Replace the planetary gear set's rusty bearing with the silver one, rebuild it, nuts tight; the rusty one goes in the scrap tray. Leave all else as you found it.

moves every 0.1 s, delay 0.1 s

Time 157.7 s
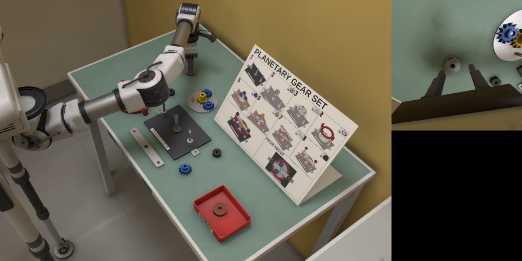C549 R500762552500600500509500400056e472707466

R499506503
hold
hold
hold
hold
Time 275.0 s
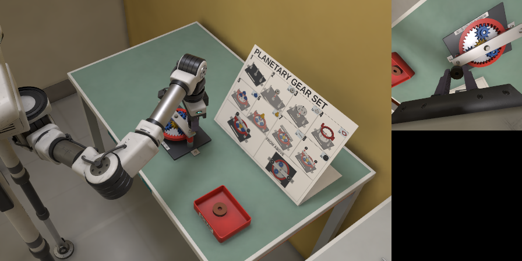C549 R502743460500600500460500592029e453703387

R498511501
R500505500500498501500
hold
R500500500500500500500
hold
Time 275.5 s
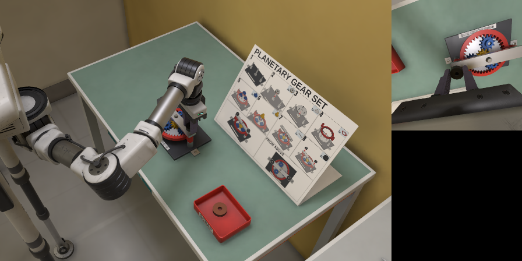C549 R501747461500600500446500584029e453704386

R499500499
R499500499
R499502499
R500504500
R500505500
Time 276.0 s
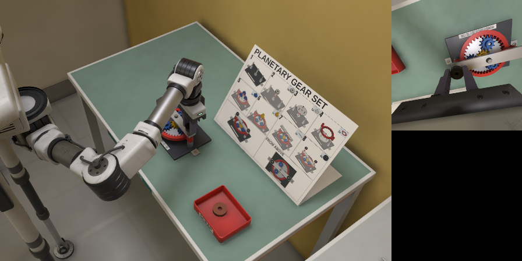C549 R500748460500600500446500584029e452704386

R500505500
R500503500
hold
hold
R500502500500522500500
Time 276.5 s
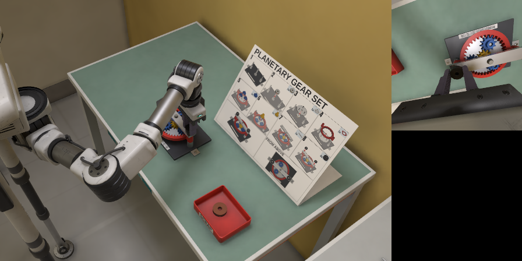C549 R500749460500600500446500584029e453704386

R500502500500544500500
R500502500500556500500
R500502500500557500500
R500502500500557500500
R500502499500556500500
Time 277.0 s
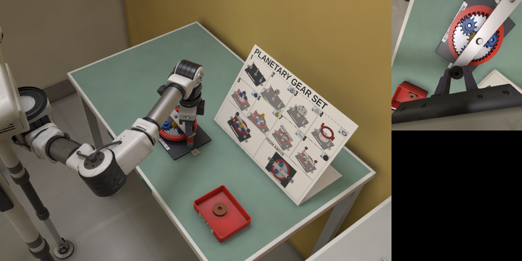C549 R500749460500600500522500598029e451699386

R500502499500556500500e498495500
R500502499500557500500
R500502499500557501500e500502499
R500502499500557501500e501504499
R500502499500557500500
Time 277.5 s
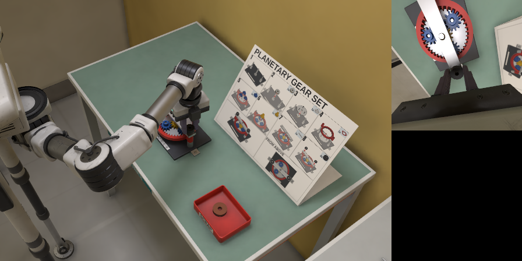C549 R500749461500600500594500535029e450695386

R500502499500557500500e500501499
R499502499500557501500e500502499
R499502499500557501500e500504498
R499502499500557500500e499502498
R499502499500557500500e499501498
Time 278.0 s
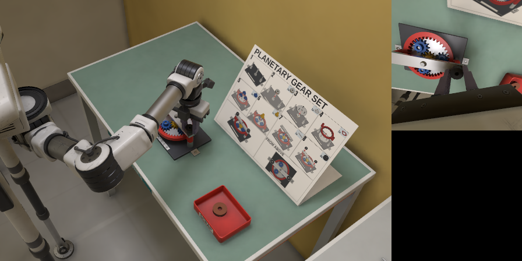C549 R501749461500600500574500433029e450696386

R499502499501557501500e500504498
R499502499501557501500
R499502499500557500500e499501499
R499502499500557500500e500503498
R499502500501556501500e500501499
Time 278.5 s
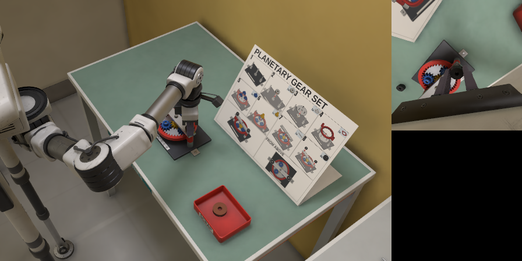C549 R501749460501600500493500400029e449695386

R499502500501556500500e500503498
R499502500501557500500
R499502500501557501500e501505498
R499502500501557500500e501504499
R499502500501554500510
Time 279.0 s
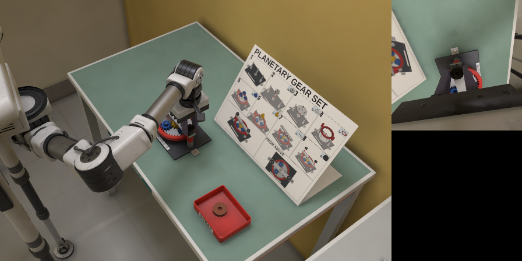C549 R501749460501600500408500460029e450696386

R499502500501540500500
R499502500500524500500
R499502500500508500500
R499502500501495500500
R500502500501475500500
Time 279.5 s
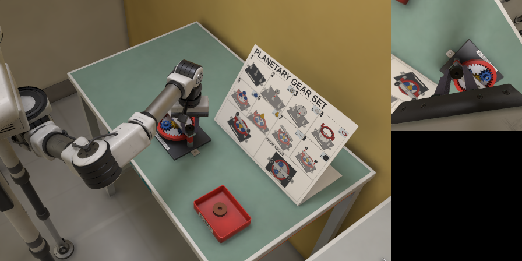C549 R501749460500600500400500497029e449693387

R500502500500456500500
R500501501500446500500
R499500500500444500500
R500500500500444500500
R500500500500444499500e506519498
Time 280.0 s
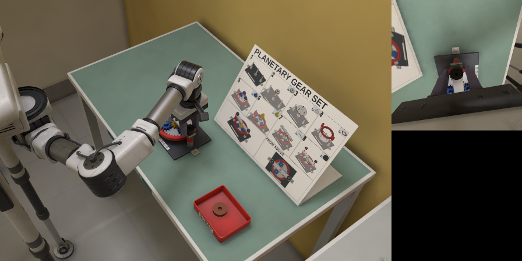C549 R500750460500600500433500425039e451699386

R500500500500444499500
R500500500500444500500
R500500500500444500500e502505501
R500501501500444500500e500498501
R500500500500444500500
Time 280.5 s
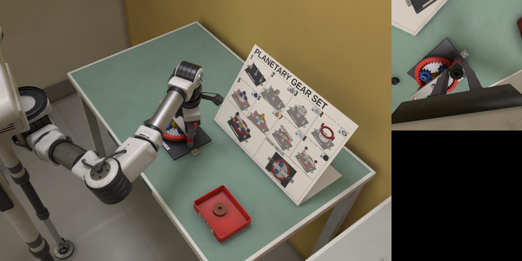C549 R500750460500600500536500407039e453706385

R500500500500444500500e500499500
R500500500500444500500e499497500
R500500499500444499500
R500500500500444500500e500500500
R500501500500444500500e499496500
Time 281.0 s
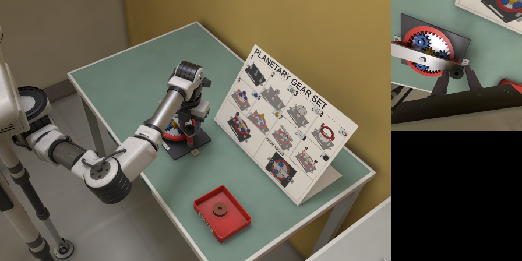C549 R500750460500600501595500470039e453706385

R500500500500444500500
R500500500500444500500e500500500
R500500500500444500500e498495500
R500499500500444500500
R500500500500444500500e502506500
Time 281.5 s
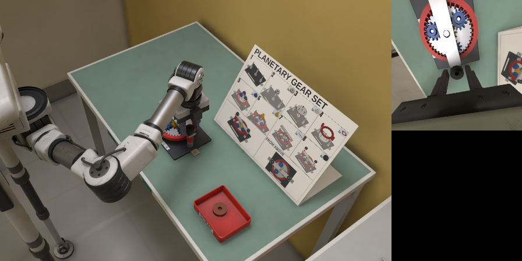C549 R500750460500600500577500563039e453705385

R500501500500444500500e500499500
R500500500500444500500
R500499500500444500500e500502499
R500500500500444500500e498495500
R500500499500447499461
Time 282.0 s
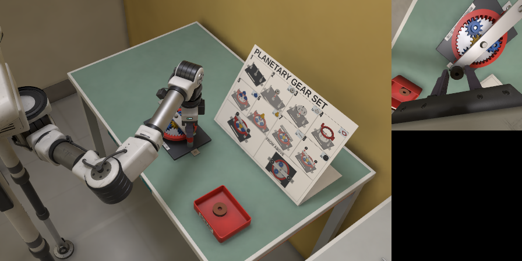C549 R500750460500600500479500598039e453706385

R500500500500460499500
R500501500500476500500
R500500500499489500500
hold
R500500500500500500500
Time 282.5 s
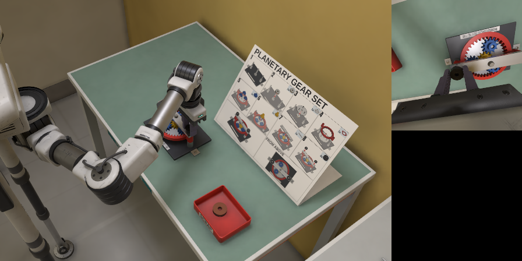C549 R500750460500600499441501581029e453707385

hold
hold
hold
R500500500500522500500
R500500500500545500500
R500500500500556500500
